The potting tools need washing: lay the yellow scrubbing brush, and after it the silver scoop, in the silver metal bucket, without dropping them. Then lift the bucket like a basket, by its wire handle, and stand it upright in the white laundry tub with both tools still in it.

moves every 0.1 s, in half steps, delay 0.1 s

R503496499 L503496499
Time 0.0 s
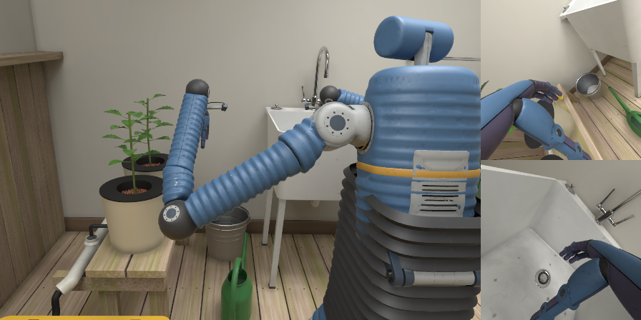C519 R596608672500600500497500600116t515473639i523611642m506611642r489611637e717584633 L465597593500600500503500400116t515527639i523389642m506389642r489389637e459623477

R514484497502498501500 L506504513503496503500t500497501i500504500m500504500r500504500
R533464494506494502500 L510520534510490508500t500494502i500507500m500507500r500507500
R556444490509490504500 L515534558515484510500t500491502i500510500m500510500r500510500
R570430487509488504500 L520544575518478514500t500490501i500510500m500510500r500510500
R576424488512486503500e578468482 L517546587520474515500t500491503i500511500m500511500r500511500
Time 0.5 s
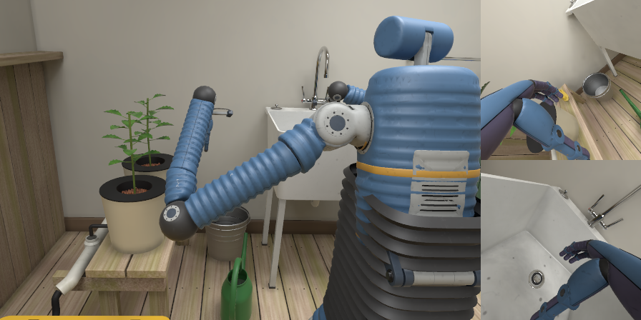C519 R604600671498600505492495600116t515473639i523611642m506611642r489611637e725582632 L467603603494600507512508401106t515519641i523398642m506398642r489398637e459624478

R578422488512486503500e582464479 L510542592520472515500t500495501i500505500m500505500r500505500
R578420488511486504500e580468474 L500534597515470510500t500497502i500505500m500505500r500505500
R576422488509486504500e578474471 L489524601513468505500t500496501i500501500m500501500
R575424489511486504500 L479512599510464502500t500489503i500506500m500503500
R574428489509486504500 L473504595507464499500t500500499i500501500m500501500
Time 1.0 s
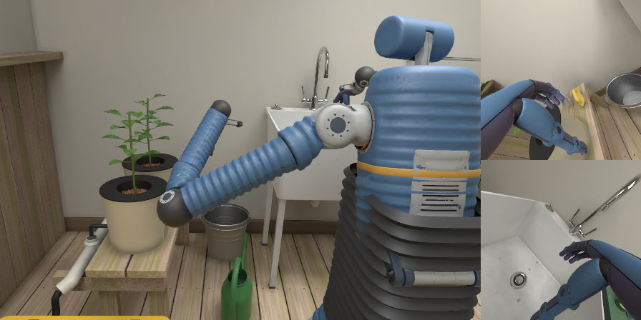C519 R624579668494599515479484596116t515473639i523611642m506611642r489612637e747573625 L466613629482597516538522410088t515510644i523407642m506407642r490407637e455619489

R566432490510488502500 L469494587503468497500t500497501i500503500m500502500e464434585
R556442490508490501500 L471492572503472497500t500504497i500498500m501500500e467428571
R547452491506492502500 L474492560503474497500t500500497m501500500
R544454492507492503500 L474494554503476499500m500499500
R546454493507492503500 L476494555501478498500m499500500
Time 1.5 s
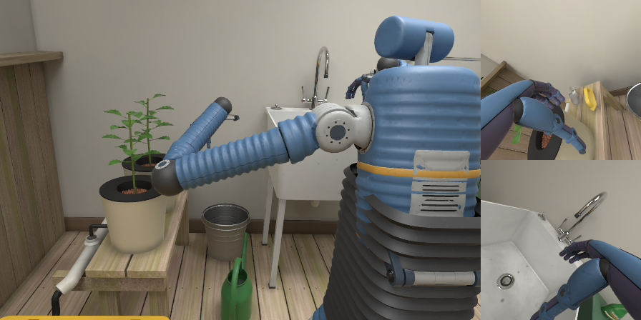C519 R639564667490597522470476592116t515473639i523611642m506611642r489612637e764568617 L459613650480597513561523424086t515510642i523408642m507408642r490407637e446604510

R548454493506492502500e542486470 L477492558501478496500e525544581
R546454493506492502500 L477492558503476497500e547578592
R551448490507490503500 L474494565503474497500e564588610
R565436489509488504500 L468496580501468496500e564564625
R575426489511486504500 L465494592501464496500
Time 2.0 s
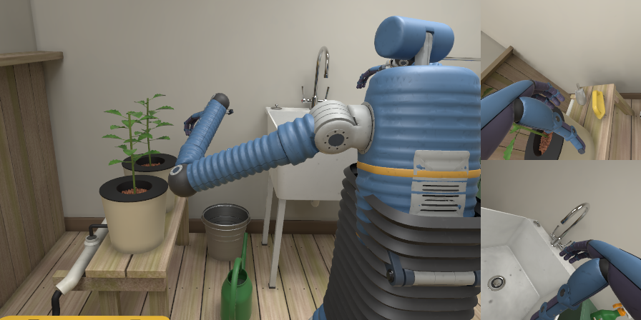C519 R652551665486595528462469587116t515473639i523611642m506611642r489612637e776564608 L451613667482598510578520441086t515509641i523408642m506408642r490408637e455615533

R578424488511486504500 L463492597503462497500
R570430487509488504500 L464492589503464497500
R555446487508490501500 L472494571501472498500
R534464490504494500500 L480496544503482499500
R516482493 L491496518502492501500
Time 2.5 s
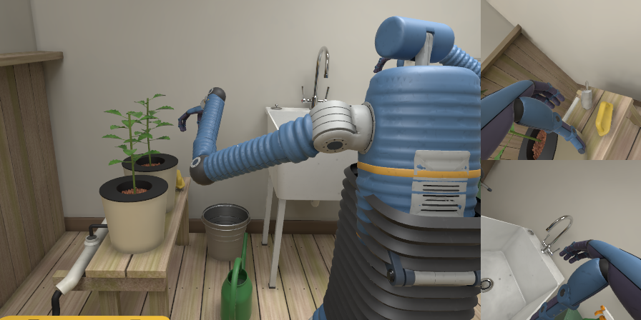C519 R669534663480592534454460579116t515473639i523611642m506611642r489612637e790561595 L443612689484599505593517467086t515509641i523408642m506408642r490408637e469617565

R504492495
hold
hold
R503498499 L501496498
hold
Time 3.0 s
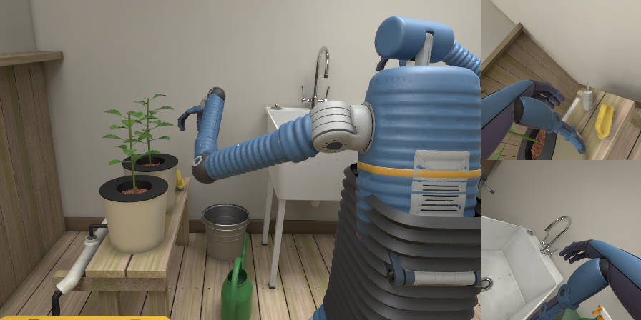C519 R670533662480592534454460579116t515473639i523611642m506611642r489612637e791560594 L442612691483598505593518469086t515509641i523408642m506408642r490408637e471617568

L501492496
hold
L501492496
hold
hold
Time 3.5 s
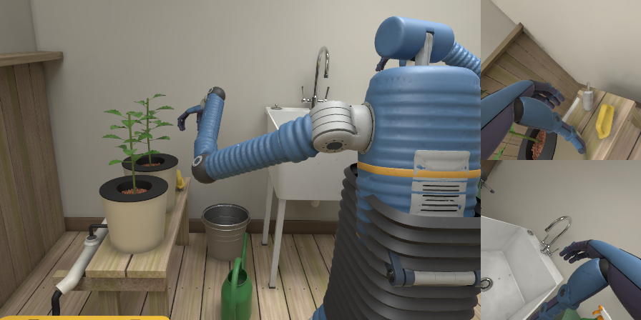C519 R670533663480592534454460579116t515473639i523611642m506611642r489612637e791560594 L442612690483598505594518469086t515509641i523408642m506408642r490408637e470617568

hold
R503504499 L503502499
R502516501e491538511 L503516499e517534511
R502532501e484566524 L501532498e525562519
R501548503e482582529 L503550499498500499500e524578520
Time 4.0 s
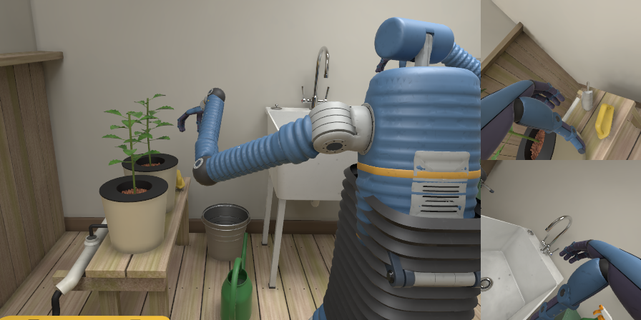C519 R670536663480592534454460579116t515473639i523611642m506611642r489612637e790563594 L442615690483598505594518469086t515509641i523408642m506408642r490408637e472619568

R501550503498500499500e484584528 L502550501e524578520
R501548498e486578524 L501546498499500502500e523574518
R501542496e490570520 L501538496e517566516
R503538497e490566520 L501534496e513562516
R503538499e489566522 L503536499e512562518
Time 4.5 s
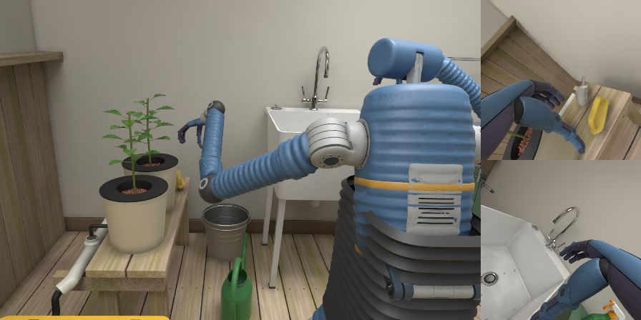C519 R670551664480592533453461580116t515473639i523611642m506611642r489612637e787583601 L442630690483598504593517469086t515509641i523408642m506408642r490408637e477639571

R503538499e489566522 L503540499e512564518
R501538498e489564522 L501536498e512562518
R501536496e489562522 L501532498e512560518
R503534497e489560522 L501532498e511558520
R503532499e488560523 L503532499e511560520
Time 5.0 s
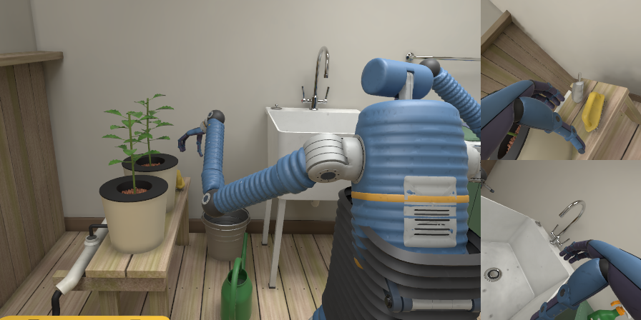C519 R670562664480592533453461580116t515473639i523611642m506611642r489612637e784600606 L442641690483598504594517469086t515509641i523408642m506408642r490408637e480656575

R501534498e488562525 L503530499e513562522
R501532496e485562526 L503530499e514564523
R502528494e485560526 L501528498e517564526
R501520492502500501500e484554528 L501516498502500501500e517558528
R501510492e483542526 Le518548531
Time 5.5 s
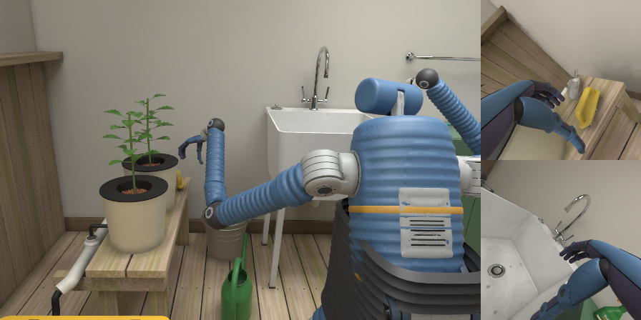C519 R670572663480592533454461580116t515473639i523611642m506611642r489612637e781615613 L442651690483598504593517469086t515509641i523408642m506408642r490408637e483673580

R501496492e487522516 L501492498502500501500e518526525
R502490494502500501500 L501486498e514508512
Le507500503
hold
hold
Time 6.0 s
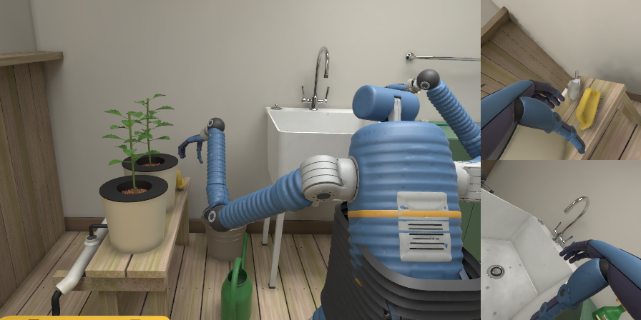C519 R670571662480591535454460579116t515473639i523611642m506611642r489612637e778619617 L442650690483598506593518469086t515509641i523408642m506408642r490408637e486679585

L486508507500490494500t500498500i500502500m500502500r500502500
L472516515503480488500t500495501i500505500m500505500r500505500
L461526521504474484500t500495501i500505500r500505500
L452530524504470484500t500495501i500505500m500505500r500505500
L449530525505468483500t500496501i500505500m500505500r500505500
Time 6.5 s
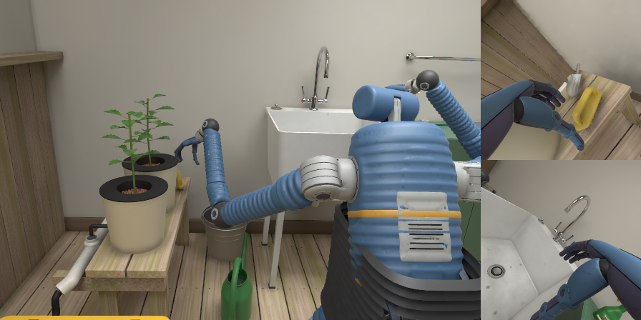C519 R670572663480592535454460579116t515473639i523611642m506611642r489612637e778619617 L435655694492600505598509484077t515504642i523413642m506413642r490412637e488677589

L451530526505466483500t500495501i500505500m500505500r500505500
L451530526503466482500t500496501i500505500m500505500r500505500
L454530524503468482500t500496500i500505500m500505500r500505500
L459528520504474484500t499496500i500505500m500505500r500505500
L468528515504478491500t499496500i500505500m500505500r500505500
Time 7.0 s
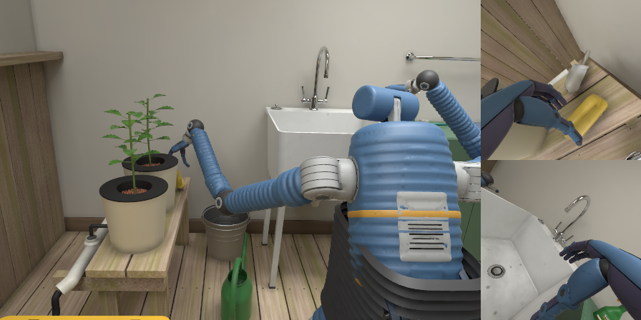C519 R670572663480592535454460579116t515473639i523611642m506611642r489612637e779619617 L423664702508599508598491515062t515498643i523421642m506421642r490420637e492668602

L479534509502486494500t500495501i500505500m500505500r500505500
L490540504501492496500t500495501i500505500m500505500r500505500
L498542499t500495501i500505500m500505500r500505500
L501538498t500496500i500505500m500505500r500505500
L503520499t500497500i500505500m500505500r500505500
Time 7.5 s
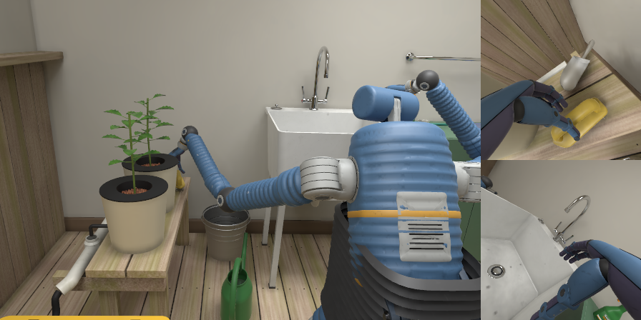C519 R670572663480592535454460579116t515473639i523611642m506611642r489612637e779619617 L419676704512599511596486524046t515490644i523429642m506429642r490428637e493666604

L503502499t500496500i500505500m500505500r500505500
Lt500501500i500505500m501505500r500505500
Li500505500m501505500r500505500
Li500505500m500505500r500505500
Li500505500m500505500r500505500
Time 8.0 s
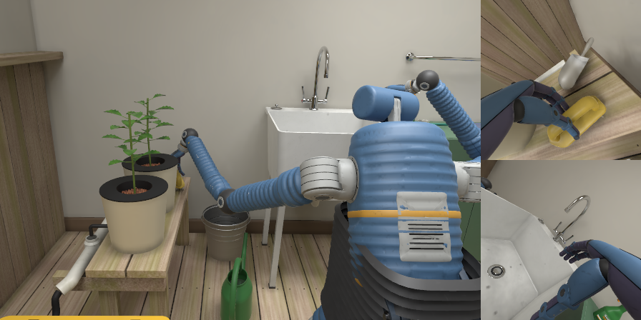C519 R670572663480592535454460579116t515473639i523611642m506611642r489612637e779619617 L419678704512599511596486524038t515490644i523437642m506437642r490436637e494667604

Li500505500m500505500r500505500
Li500505500m500505500r500505500
Li500505500m500505500r500505500
Li500505500m500505500r500505500
L501492498i500505500m500505500r500505500
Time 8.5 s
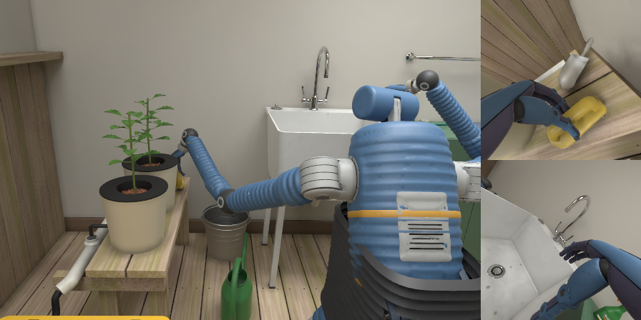C519 R670572663480592535454460579116t515473639i523611642m506611642r489612637e779619617 L419678704512599511596486524030t515490644i523445642m506445642r490444638e494667604

L503472499i500501500m500505500r500505500
L506450500501502503500m500506500r500506500
L529448503501502507500t500486502i499508497m500504498r500502499
L556466510504502510500t501467501i497517492m499507495r500504498e518522499
L586486517505504515500t502452496i495524488m499510493r500506497
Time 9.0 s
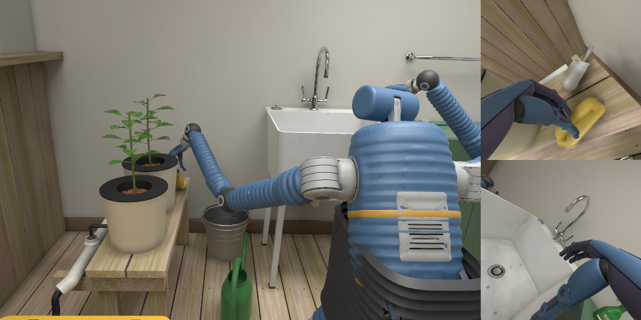C519 R670572662480592535454460579116t515473639i523611642m506611642r489612637e779619617 L423670705508599512597489523016t515483645i523451641m506453641r490451637e494666605

L600498519504506517500t500507498i501495503m500498502r500500501
L604516520505506515500t501513499i501496504m501498504r500500502
L599536521504504512500t501509499i500498503
L586560517502504505500t500497499m500501501r500501500
L571576516
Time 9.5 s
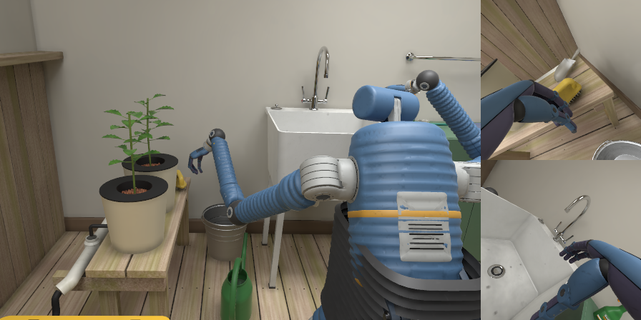C519 R670572663480592534454460579116t515473639i523611642m506611642r489612637e778619617 L448675710496599516598501518008t515478645i523454642m506455642r490454638e505680602

L561584514500502500500t500495500e537544483
L559586513500502500500t500495500e535540482
L556586512501502498500t500495500
L559588515501504498500
L557588514t500496499
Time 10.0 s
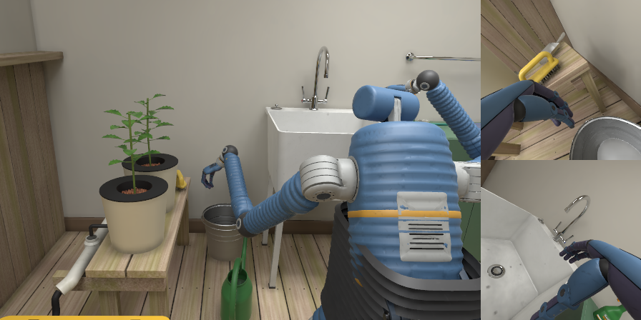C519 R670572663480592535454460579116t515473639i523611642m506611642r489612637e779619617 L465699714497599516599501516000t515469644i523455642m506455642r490454637e515692597

L555586513501502498500t500496499
L546570510501502498500t500496499
L536552508t500497500i500502499m500501499
L518526503t500496500
L507508499i499503499
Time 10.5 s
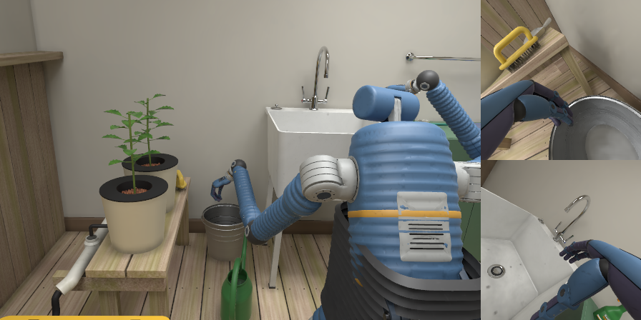C519 R670572663480592535454460579116t515473639i523611642m506611642r489612637e778619617 L477718717498599516599500514000t515466644i523454642m506455642r490454637e525700595

hold
hold
hold
hold
L498496499
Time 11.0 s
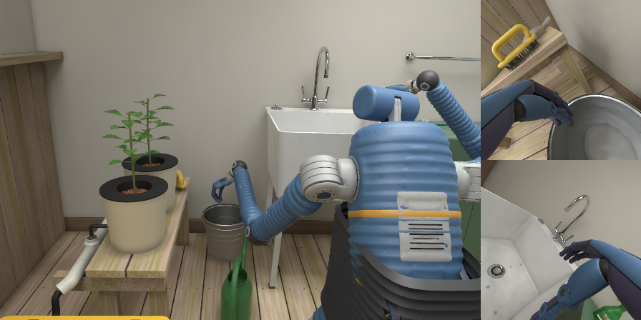C519 R671572663480592535454460579116t515473639i523611642m506611642r489612637e779619617 L478719717498599516599500514000t515465644i523455642m506455642r490454637e526700594

L499496502
hold
hold
hold
L487474490499502504500t500498500i500500499m500499500r500498500e482494497
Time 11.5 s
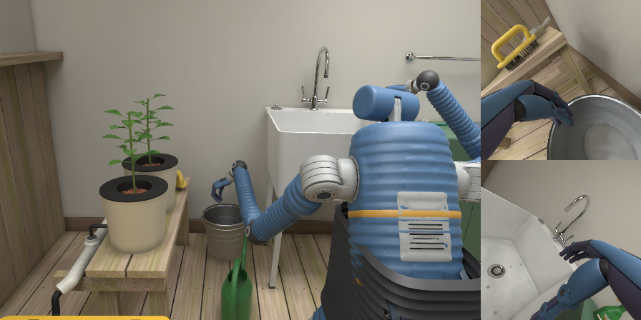C519 R670572663480592535454460579116t515473639i523611642m506611642r489612637e779619617 L477719718498599516599500514000t515465644i523455642m506455642r490454637e526700595

L471450480497504507500t500509501i501489501m500488501r499488501
L459430473494506509500t500522501i501478501m500477502r500478501
L454420471493506508500t500527500i500477500m500475500r500476500
L453414468492504510500t500519499i499481499m500481499
L451412467494506510500r500490499
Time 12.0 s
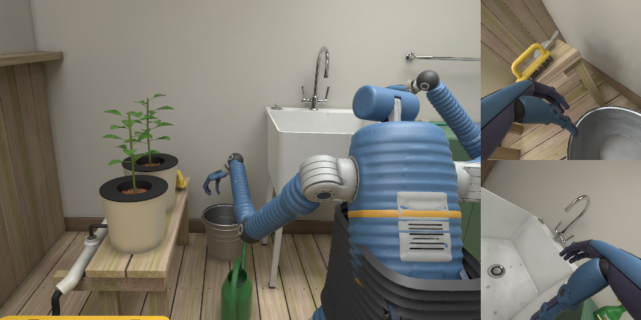C519 R670572663480592535454460579116t515473639i523611642m506611642r489612637e779619617 L468704712491599512599507510042t515488645i523432642m506430643r489430638e518697593

L451412467494506510500i500495500
L451412467491506511500e448470496
L451414467491506511500e447468494
R501496498 L450414469494508510500e449468492
L449414466495510507500
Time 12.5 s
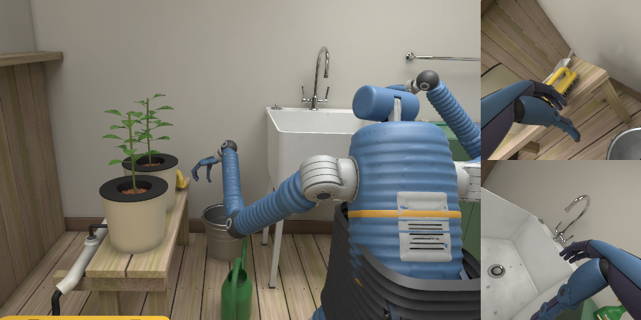C519 R670572663480592535454460579116t515473639i523611642m506611642r489612637e779619617 L454681703482598506598518503054t515493644i523425642m506424642r489423637e504690591

L447414466493514506500
L447416466493516506500
L449420466496516505500
L457434472497512503500
L469450481497508503500
